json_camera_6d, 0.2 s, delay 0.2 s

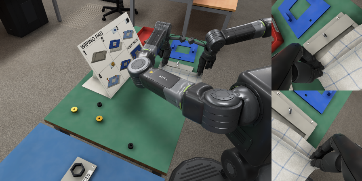R 344 -93 1024, -15 89 43, 33 -36 87, 0, tips 16 42 126, 24 51 126, 6 51 126, -10 43 56, -22 42 51. L 159 -151 1082, -15 89 43, -43 33 -84, 0, tips 15 -41 125, 24 -49 125, 4 -49 127, -10 -43 56, -22 -42 51. Base. Camera 720, 0 -71 -71
{"right": {"position": [0.344, -0.093, 1.024], "rotation": [-0.933, -0.269, 0.238, 0.327, -0.363, 0.872], "gripper": 0.000, "thumb": [0.016, 0.042, 0.126], "index": [0.024, 0.051, 0.126], "middle": [0.006, 0.051, 0.126], "ring": [-0.010, 0.043, 0.056], "little": [-0.022, 0.042, 0.051]}, "left": {"position": [0.159, -0.151, 1.082], "rotation": [0.891, 0.310, -0.333, -0.429, 0.331, -0.840], "gripper": 0.000, "thumb": [0.015, -0.041, 0.125], "index": [0.024, -0.049, 0.125], "middle": [0.004, -0.049, 0.127], "ring": [-0.010, -0.043, 0.056], "little": [-0.022, -0.042, 0.051]}, "base": [0.000, 0.000, 0.000]}

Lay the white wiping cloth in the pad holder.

{"right": {"position": [0.356, -0.088, 1.059], "rotation": [-0.927, -0.282, 0.246, 0.329, -0.302, 0.895], "gripper": 0.000, "thumb": [0.017, 0.063, 0.118], "index": [0.021, 0.040, 0.122], "middle": [0.005, 0.040, 0.121], "ring": [-0.010, 0.043, 0.056], "little": [-0.021, 0.041, 0.052]}, "left": {"position": [0.171, -0.147, 1.118], "rotation": [0.888, 0.312, -0.337, -0.424, 0.275, -0.863], "gripper": 0.000, "thumb": [0.016, -0.060, 0.118], "index": [0.022, -0.042, 0.123], "middle": [0.006, -0.039, 0.121], "ring": [-0.010, -0.042, 0.056], "little": [-0.021, -0.042, 0.051]}, "base": [0.000, 0.000, 0.000]}
